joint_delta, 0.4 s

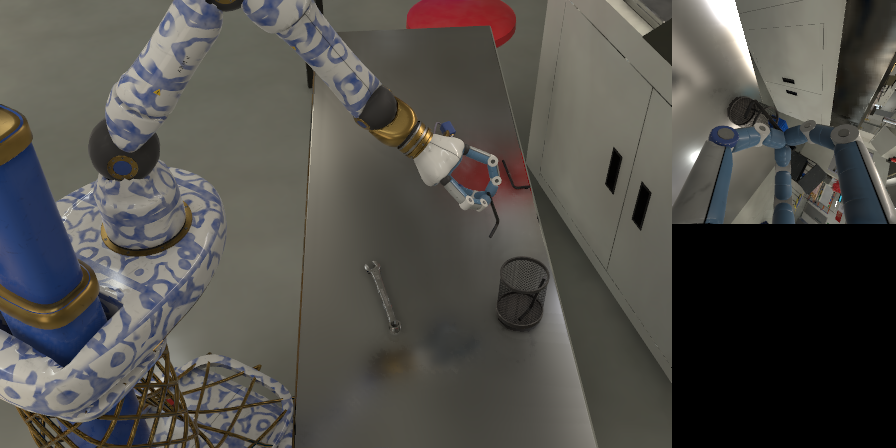R joints 51 30 0 117 53 -27 -8, 359 -514 946, 17 -78 -60, -29 -62 73, 0, tips 0 -6 131, 8 3 132, -8 3 132. Torso joints 515. Camera -619 -870 1855, 60 42 -68, 52 -85 -5

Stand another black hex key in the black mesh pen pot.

R571524466447272596368499t500504497i491496493m509496493
